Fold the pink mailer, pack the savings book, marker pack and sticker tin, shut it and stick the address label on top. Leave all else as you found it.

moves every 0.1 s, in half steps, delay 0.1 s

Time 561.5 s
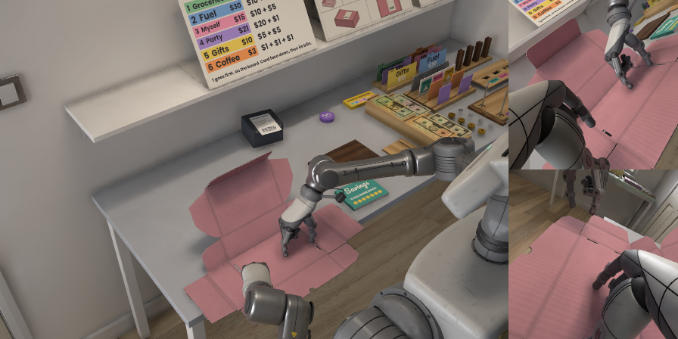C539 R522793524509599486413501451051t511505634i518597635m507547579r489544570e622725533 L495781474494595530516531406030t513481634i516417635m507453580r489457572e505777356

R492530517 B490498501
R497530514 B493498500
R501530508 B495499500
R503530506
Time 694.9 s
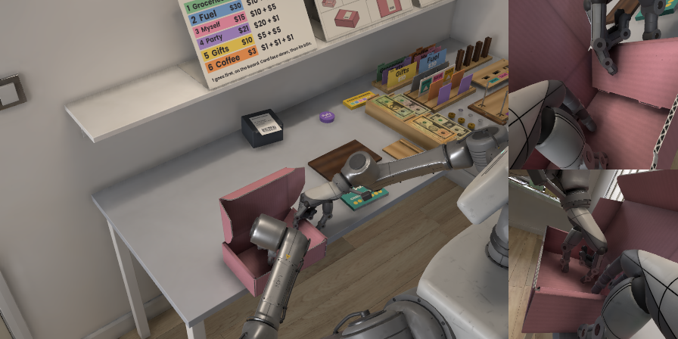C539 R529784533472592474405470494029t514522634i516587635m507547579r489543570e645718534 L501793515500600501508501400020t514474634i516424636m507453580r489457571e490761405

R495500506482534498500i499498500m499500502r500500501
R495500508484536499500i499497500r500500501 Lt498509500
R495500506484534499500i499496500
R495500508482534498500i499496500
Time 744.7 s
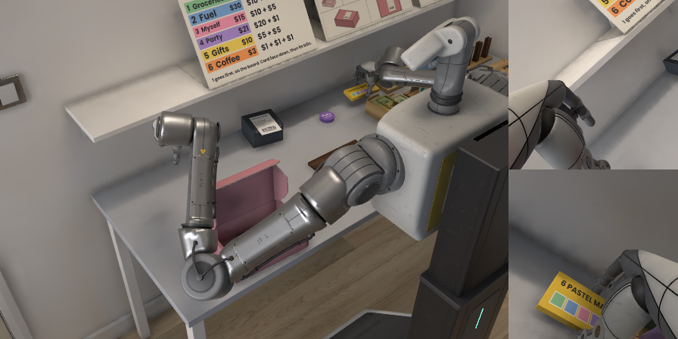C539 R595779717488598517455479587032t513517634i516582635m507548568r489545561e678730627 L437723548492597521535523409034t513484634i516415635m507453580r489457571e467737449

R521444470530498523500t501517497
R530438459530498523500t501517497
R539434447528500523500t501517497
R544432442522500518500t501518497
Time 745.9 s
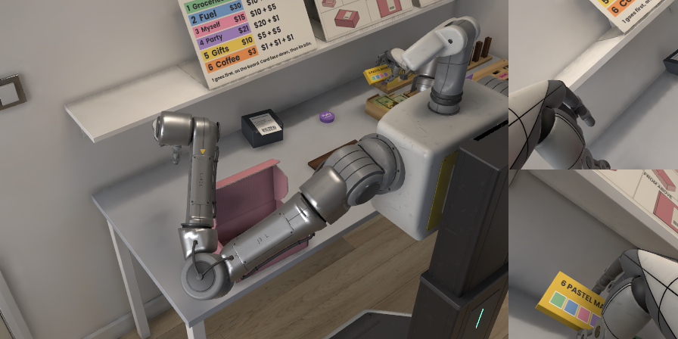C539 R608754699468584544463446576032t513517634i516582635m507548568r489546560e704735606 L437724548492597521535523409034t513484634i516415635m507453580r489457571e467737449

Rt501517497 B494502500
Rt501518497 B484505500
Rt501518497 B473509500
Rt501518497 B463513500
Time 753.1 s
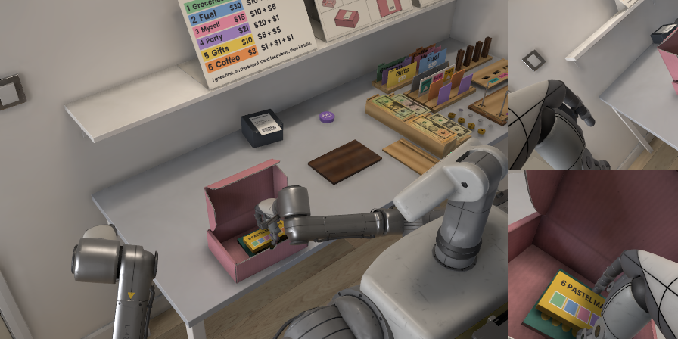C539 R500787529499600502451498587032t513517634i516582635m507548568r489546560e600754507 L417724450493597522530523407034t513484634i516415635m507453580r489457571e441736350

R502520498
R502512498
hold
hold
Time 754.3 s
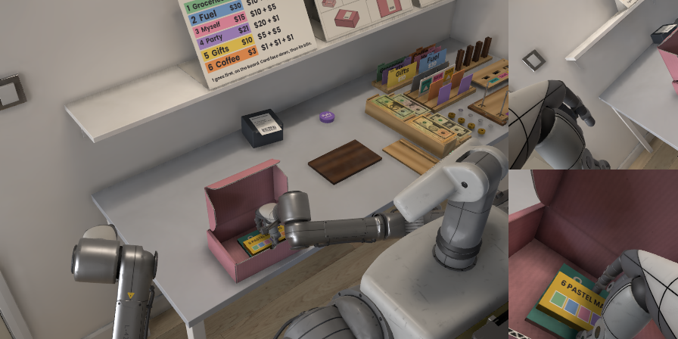C539 R499789529499600501451498587037t513514634i516586635m507548568r489546560e601755506 L417724450493597522530523407034t513484634i516415635m507453580r489457571e441737350

Rt499496500m500498508r500499506
Rt500499500i500502500m500498508r500499506
Rm500500506r500499506
Rm500501504r500499505
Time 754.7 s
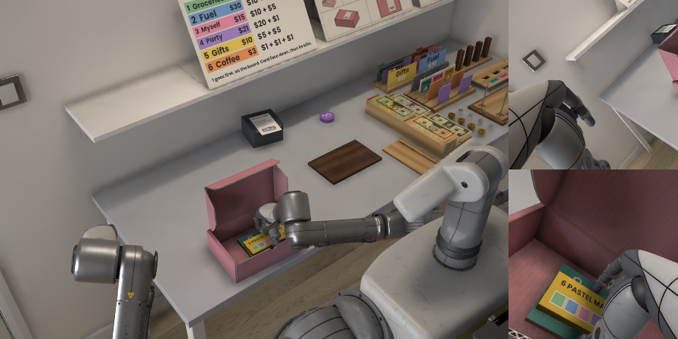C539 R499789529499600502451498587043t512510634i516591635m507546577r489544567e601755506 L417724450493597522530523407034t513484634i516415635m507453580r489457571e441737350

hold
Rm500500502
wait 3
R504498500
hold
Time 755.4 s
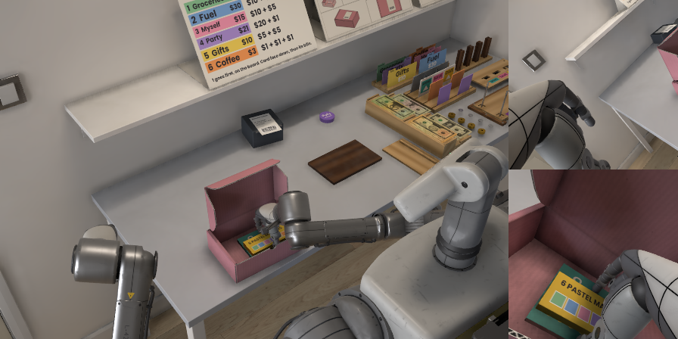C539 R500789529499600502451498587043t512510634i516591635m507547580r489544571e601755506 L417724450493597522530523407034t513484634i516415635m507453580r489457571e441737350

hold
hold
R502468498
R504436496502500500500
R509412489510500505500e494478520
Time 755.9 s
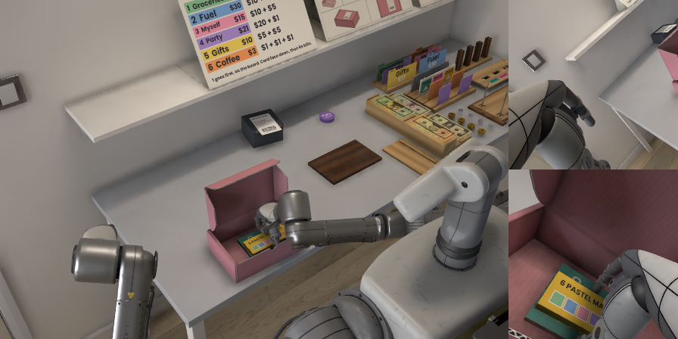C539 R500783529499600502451497587043t512510634i516591635m507547580r489544571e600754507 L417724450493597522530523407034t513484634i516415635m507453580r489457571e441737350

R520410476515500507500e506482519
R548428458513500507500
R573456449508500505500t500498500i500503500
R589476472504500502500t499494500i500506500
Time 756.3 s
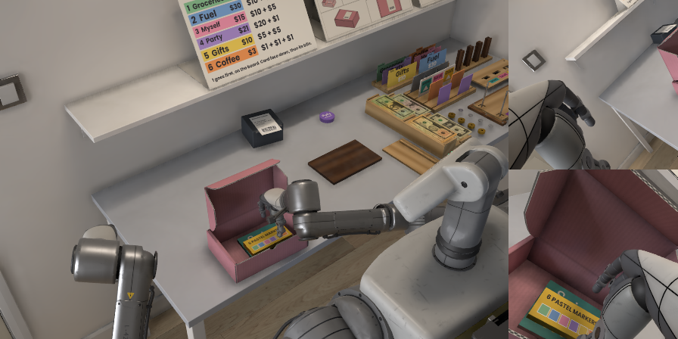C539 R506769523494599511451488586043t512510634i516591635m507547580r489544571e606754509 L417724450493597522530523407034t513484634i516415635m507453580r489457571e441737350

R594486505i500506500e579502509
R595492533500500498500e591492514
R596496547e599486513
R596494551e604480510
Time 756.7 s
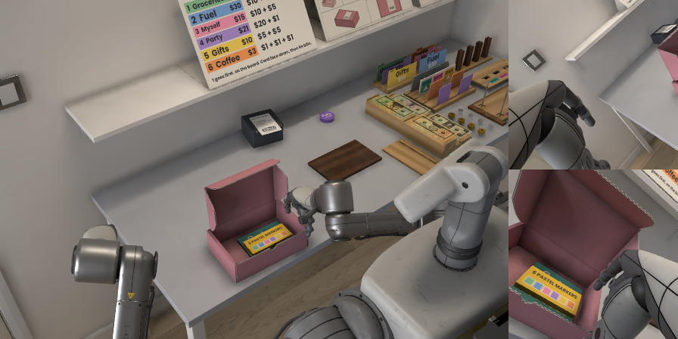C539 R525766525493599512451486586051t511505634i516597635m507547580r489544571e625753510 L417724450493597522530523407034t513484634i516415635m507453580r489457571e441737350

R598492553500500500500e606476504
R593490557506498503500e611472498
R589490562512496505500e613468492
R586490566515496507500e614464484
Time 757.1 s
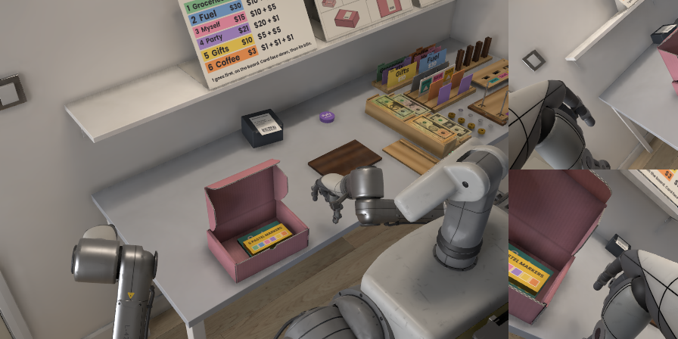C539 R544765537492599515450483585052t511505634i516597635m507547580r489544571e649747510 L417724450493597522530523407034t513484634i516415635m507453580r489457571e441737350

R586490566515496509500e611460476
R586490566515496509500
R586488566515496507500
R584486568515494507500
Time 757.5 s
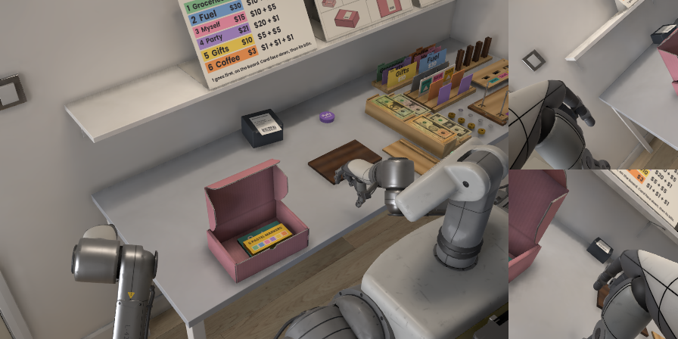C539 R564762553485595526449470580052t511505634i516597635m507547580r489544571e671738504 L417724450493597522530523407034t513484634i516415635m507453580r489457571e441737350

R580486570515494509500
R576482571517496510500e567458468
R573480575517496510500
R571478577515496509500
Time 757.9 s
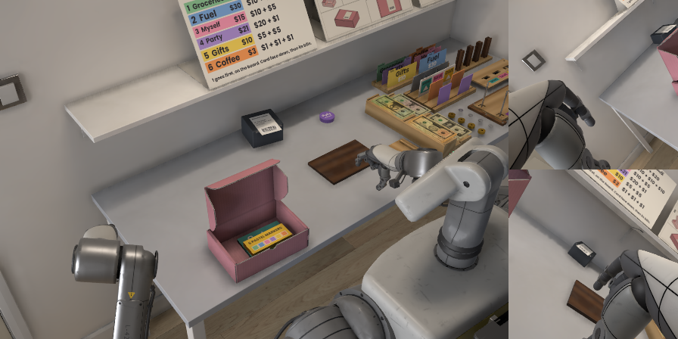C539 R578759566479591535447460575052t511505634i516597635m507547580r489544571e686729497 L417724450493597522530523407034t513484634i516415635m507453580r489457571e441737350

R571478575515496509500
R573478575517496508500
R568480571515496507500
R544486544510498505500
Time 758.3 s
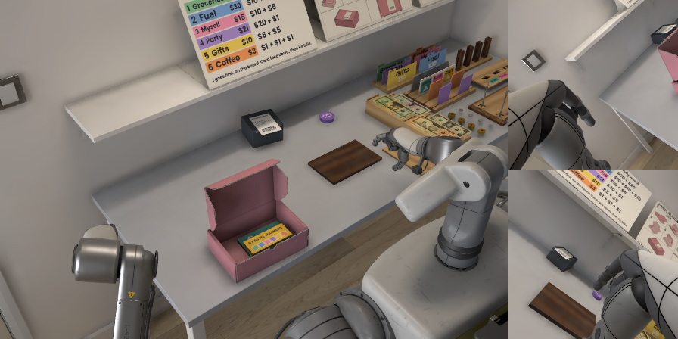C539 R594754585472585544447448567052t511505634i516597635m507547580r489544571e693724493 L417723450493597522530523407034t513484634i516415635m507453580r489457571e441737350

R517494516
R500498500502500500500
hold
hold
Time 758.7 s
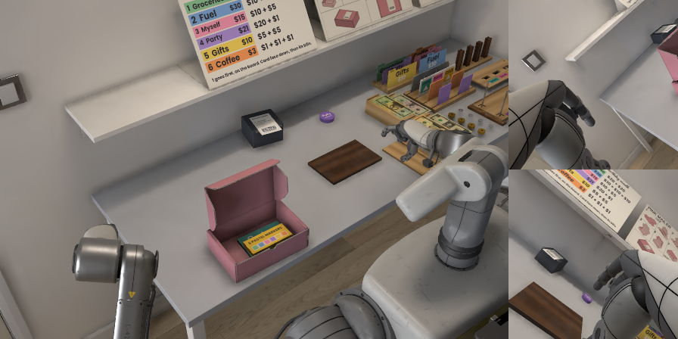C539 R596754587471584545447446566052t511505634i516597635m507547580r489544571e693724492 L417724450493597522530523407034t513484634i516415635m507453580r489457571e441737350

hold
R502498498
B500496501
B501484505
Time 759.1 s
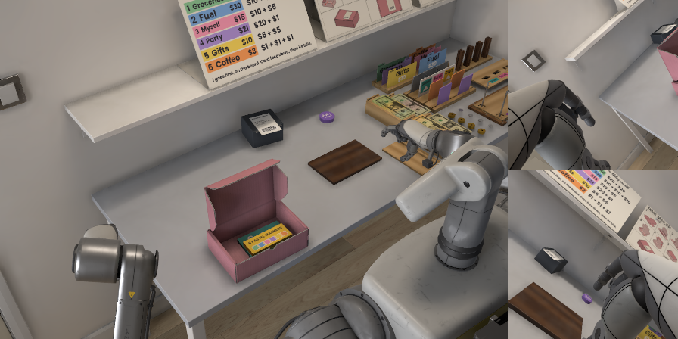C539 R596753587471584546447446566052t511505634i516597635m507547580r489544571e693724492 L417724450493597522530523407034t513484634i516415635m507453580r489457571e441737350

B501468510
B501455513
B502450514
B502454513
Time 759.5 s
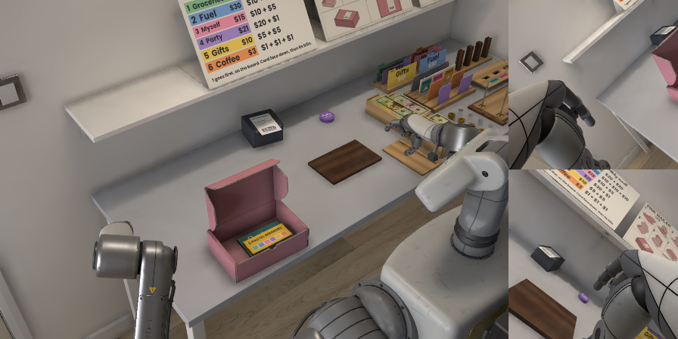C539 R604754598469584544445446564052t511505634i516597635m507547580r489544571e703724506 L429723454492597521533523408034t513484634i516415635m507453580r489457571e456736355

B501465510
B501481505
B504494502
B511499500
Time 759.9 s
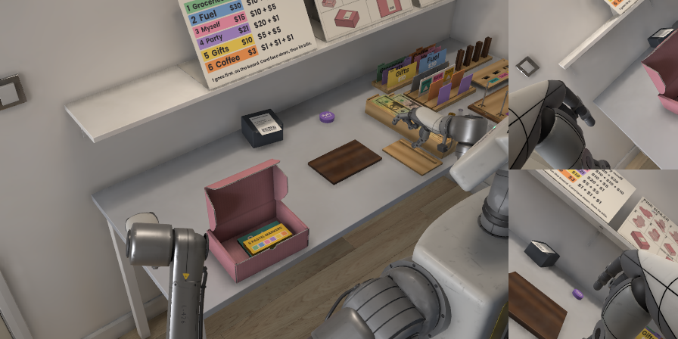C539 R608754604468584544444446563052t511505634i516597635m507547580r489544571e709724514 L436723457491597521535523409034t513484634i516415635m507453580r489457571e465737358

B521497500
B532495500
B541493500
B548492499
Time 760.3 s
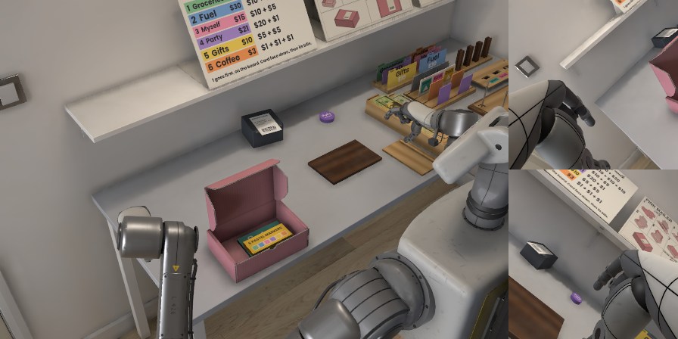C539 R601754617468584544444446563052t511505634i516597635m507547580r489544571e703725525 L429723471492597521535523409034t513484634i516415635m507453580r489457571e459737370

B553491500
B558491500
B560491500
B560491500
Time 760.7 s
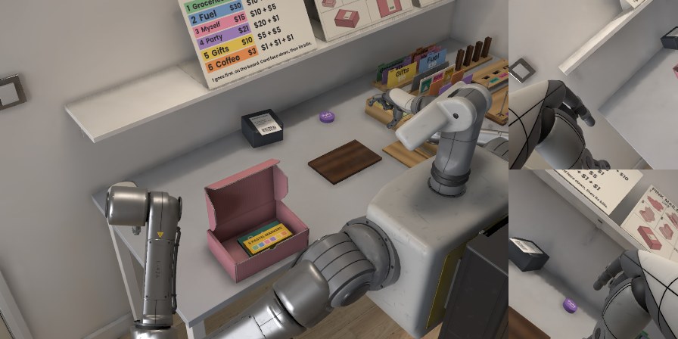C539 R591753636468584544444446563052t511505634i516597635m507547580r489544571e692724547 L419723490492597521535523409034t513484634i516415635m507453580r489457571e448737391

B558491500
B554491500
B549492500
B542493500
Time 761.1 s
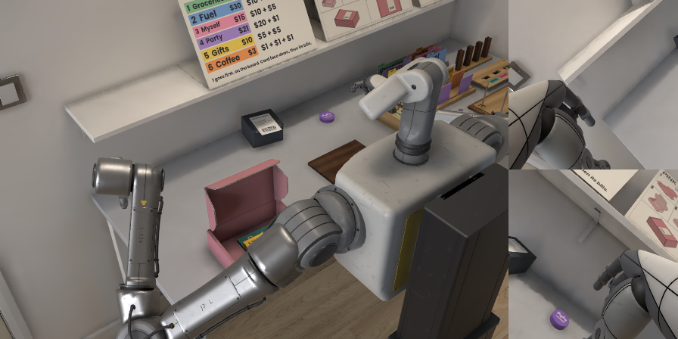C539 R580754657468584544444446563052t511505634i516597635m507547580r489544571e682724567 L408724511492597521535523409034t513484634i516415635m507453580r489457571e438737411

B533494499
B523496500
B513498500
hold
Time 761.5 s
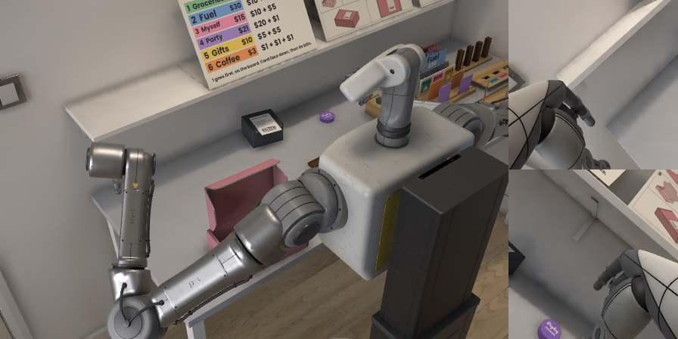C539 R576754667468584544444446563052t511505634i516597635m507547580r489544571e677724576 L404724520492597521535523409034t513484634i516415635m507453580r489457571e433736421

hold
hold
hold
hold
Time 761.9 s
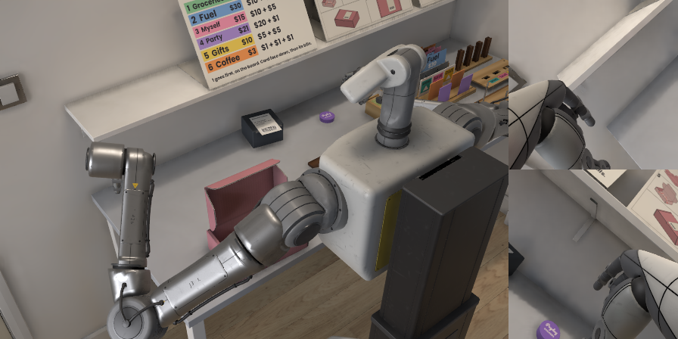C539 R576753666468584544444446563052t511505634i516597635m507547580r489544571e677724577 L404723520492597521535523409034t513484634i516415635m507453580r489457571e433736421

R477526528496500498500
R455552552494500495500
R444564567492500495500
R448560563494500495500
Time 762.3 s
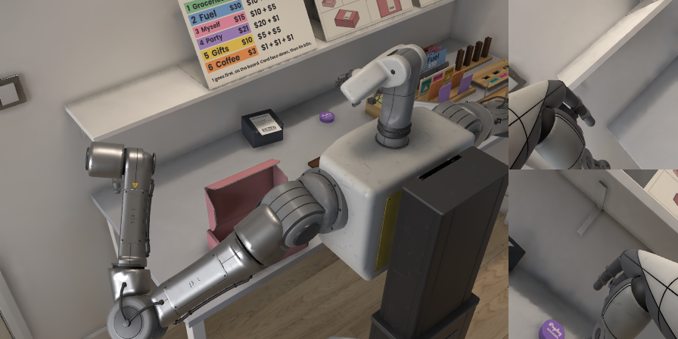C539 R568763676470587540443450565052t511505634i516597635m507547580r489544571e667729585 L404724520492597521535523409034t513484634i516415635m507453580r489457571e433736421

R468534539496500498500
R489510511
hold
hold
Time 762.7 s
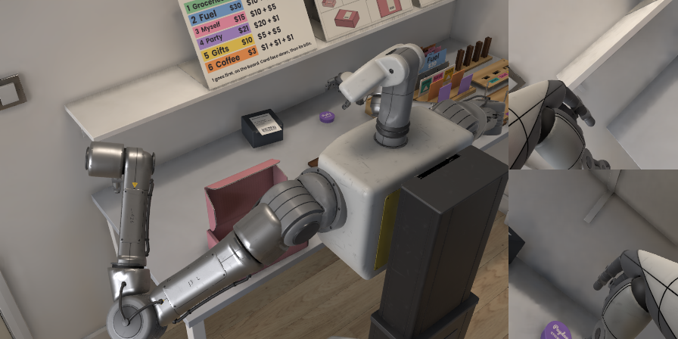C539 R564768681471588539442452566052t511505634i516597635m507547580r489544571e661731588 L404723520492597521535523409034t513484634i516415635m507453580r489457571e433737421

R493522511491500491500
R484544525479500484500
R479550530474500480500
R481550526474500480500
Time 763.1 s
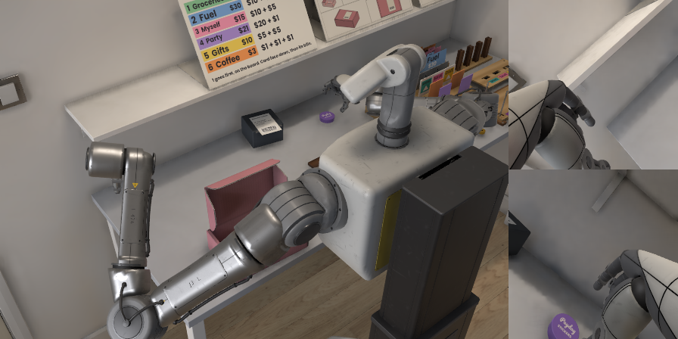C539 R561776685479594528438466571052t511505634i516597635m507547580r489544571e654724597 L404724520492597521535523409034t513484634i516415635m507453580r489457571e433737421

R486546525474502480500
R486544523474502480500
R486538519474500480500
R491532513476500482500
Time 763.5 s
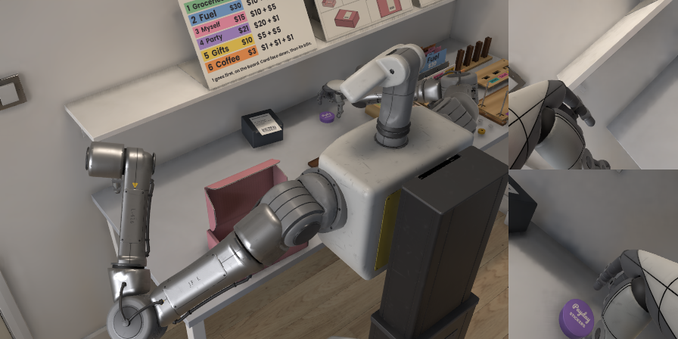C539 R559787689495600507435492576052t511505634i516597635m507547580r489544571e640715606 L404723520492597521535523409034t513484634i516415635m507453580r489457571e433736421

R496532504483500488500
R500534500
R500526496500500498500
hold
